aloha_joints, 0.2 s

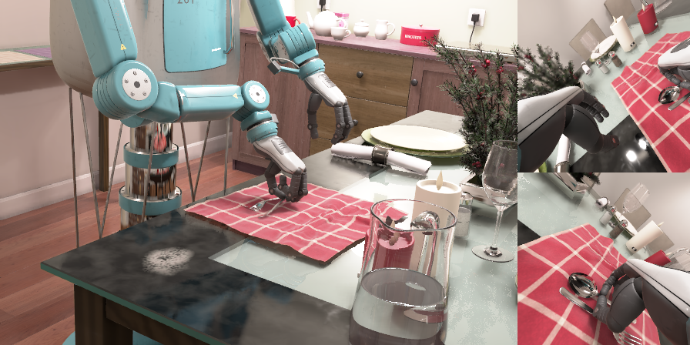R joints 28 7 -78 89 -12 -82 84, 364 17 7, 0 0 -100, 100 -10 0, 0, tips 18 36 106, 20 52 107, 6 44 65. L joints -1 40 -34 134 1 -78 51, 342 200 113, 0 -1 -100, -100 0 0, 38, tips 15 -20 124, 21 -73 126, 4 -73 125. Torso joints 368. Base. Camera 1064 -1104 490, -54 79 -30, 81 58 6
[-0.018, 0.693, -0.594, 2.331, 0.010, -1.359, 0.884, 0.39, 0.015, -0.020, 0.124, 0.021, -0.073, 0.126, 0.004, -0.073, 0.125, 0.493, 0.130, -1.357, 1.546, -0.217, -1.435, 1.474, 0.00, 0.018, 0.036, 0.106, 0.020, 0.052, 0.107, 0.006, 0.044, 0.065, 0.368, 0.000, 0.000, 0.000]

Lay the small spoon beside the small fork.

[-0.018, 0.693, -0.594, 2.331, 0.010, -1.359, 0.884, 0.39, 0.015, -0.021, 0.124, 0.021, -0.073, 0.126, 0.004, -0.073, 0.125, 0.492, 0.130, -1.358, 1.543, -0.218, -1.434, 1.475, 0.01, 0.018, 0.034, 0.106, 0.020, 0.055, 0.107, 0.007, 0.044, 0.065, 0.368, 0.000, 0.000, 0.000]
